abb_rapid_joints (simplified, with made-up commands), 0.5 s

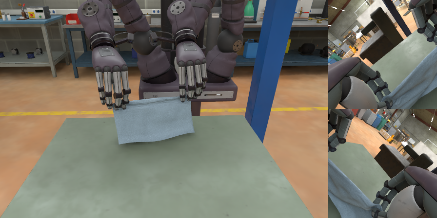R joints 38 6 28 129 -107 -8 66, 589 -241 1018, 22 5 -97, 89 41 22, 0, tips 17 31 140, 22 46 142, 4 45 141, -13 43 136, -27 45 121. L joints -65 27 -28 126 -89 34 114, 546 -67 1016, 21 5 -98, -98 -2 -21, 0, tips 17 -33 139, 22 -47 141, 4 -45 140, -13 -42 136, -28 -45 121. Torso joints 492. Camera 1134 -148 1290, -88 3 -47, 4 100 0
T_ROB_R: MoveAbsJ [38.0,5.6,28.0,128.6,-107.3,-8.3,65.8], v10, fine, tool0;
T_ROB_R: g_MoveTo 0.0;
T_ROB_R: Set_thumb [16.7,31.4,139.6];
T_ROB_R: Set_index [22.3,46.0,141.6];
T_ROB_R: Set_middle [3.8,45.1,141.3];
T_ROB_R: Set_ring [-12.7,42.5,135.7];
T_ROB_R: Set_little [-27.4,45.0,121.0];
T_ROB_L: MoveAbsJ [-65.5,26.9,-27.7,126.2,-88.9,34.1,114.4], v10, fine, tool0;
T_ROB_L: g_MoveTo 0.0;
T_ROB_L: Set_thumb [16.6,-33.4,138.8];
T_ROB_L: Set_index [21.7,-46.7,140.8];
T_ROB_L: Set_middle [4.0,-44.6,140.1];
T_ROB_L: Set_ring [-12.7,-42.3,135.8];
T_ROB_L: Set_little [-27.7,-45.2,121.0];
Set_torso [492.3];

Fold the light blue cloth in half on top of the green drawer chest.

T_ROB_R: MoveAbsJ [14.1,13.9,4.2,107.6,-148.8,-17.4,109.5], v200, fine, tool0;
T_ROB_R: Set_thumb [16.7,52.5,132.6];
T_ROB_R: Set_index [19.4,32.6,135.3];
T_ROB_R: Set_middle [4.4,38.2,137.7];
T_ROB_R: Set_little [-27.4,45.8,121.0];
T_ROB_L: MoveAbsJ [-58.1,29.6,-25.9,112.8,-76.6,31.8,95.5], v150, fine, tool0;
T_ROB_L: Set_thumb [17.1,-50.1,133.1];
T_ROB_L: Set_index [19.5,-35.9,135.7];
T_ROB_L: Set_middle [4.4,-39.4,137.2];
T_ROB_L: Set_ring [-12.7,-42.4,135.7];
